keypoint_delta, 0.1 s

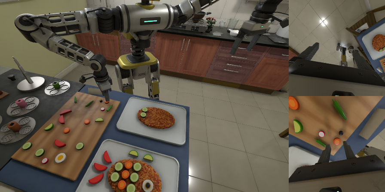R -192 498 518, 0 100 2, -53 -1 85, 40. L 470 235 593, 0 100 0, -91 0 -43, 110. Base. Camera 1357, 3 68 73, 100 -5 0

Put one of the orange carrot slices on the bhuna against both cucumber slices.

R500506500500500500500500500 L500500500 B500500500
